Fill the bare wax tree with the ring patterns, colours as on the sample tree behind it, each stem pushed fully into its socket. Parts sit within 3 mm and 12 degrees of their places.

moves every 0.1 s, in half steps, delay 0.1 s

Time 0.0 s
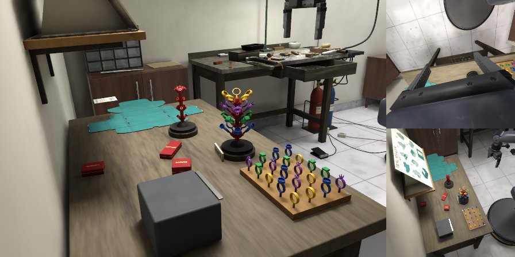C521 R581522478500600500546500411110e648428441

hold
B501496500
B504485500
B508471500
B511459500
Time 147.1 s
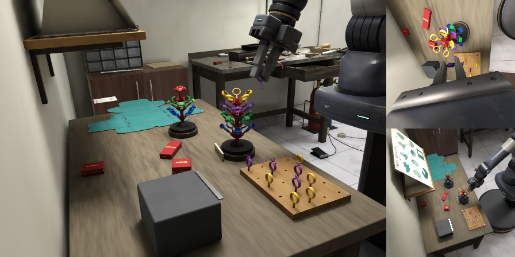C521 R535537422464592484586540531021e614429462

R426508613481598464500
R427522609487596467500
R427532607491594469500
R430542602497590472500
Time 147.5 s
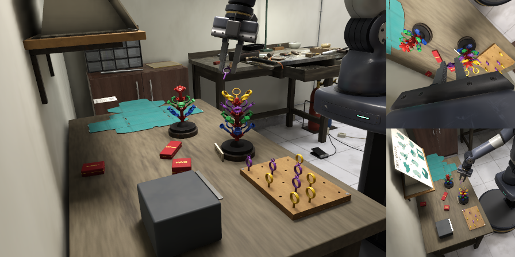C521 R519538446480597490591515461021e599432464

R437546592501582474500
R444544575504570480500
R456538556505552486500
R471530533505532492500
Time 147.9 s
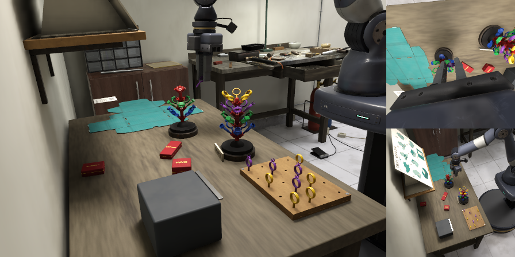C521 R505547465495600497552500415021e579442469

R478526518502518496500
R487516505502508498500
R494508501
hold
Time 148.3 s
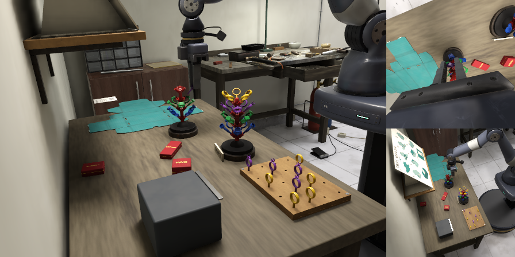C521 R500553470499600499537500407021e571447470

hold
hold
R502500498
hold
R504500496
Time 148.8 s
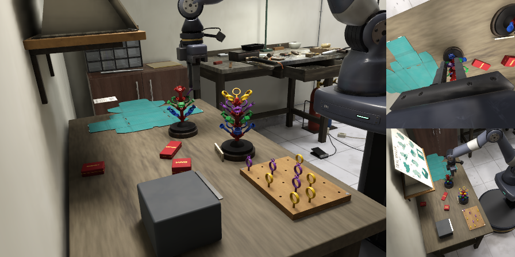C521 R499553470499600500537500407021e570448470

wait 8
R502498502
hold
hold
hold
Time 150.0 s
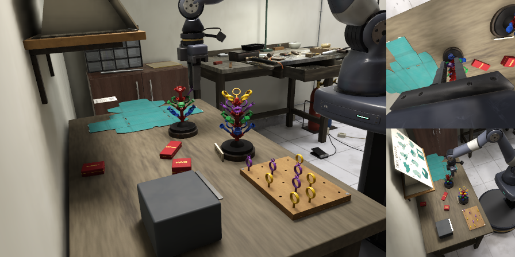C521 R500553470499600500537500407021e571448470

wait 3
R498502502
R494504501
R494504499
R496504498
R496504498
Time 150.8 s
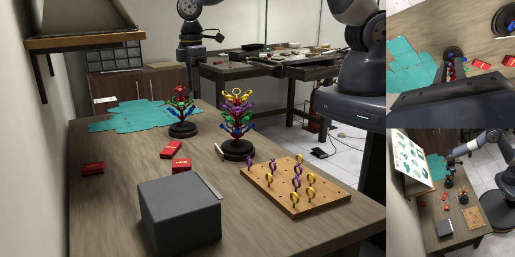C521 R499554470499600500537500407021e570449470

R496502500
R498500500
hold
hold
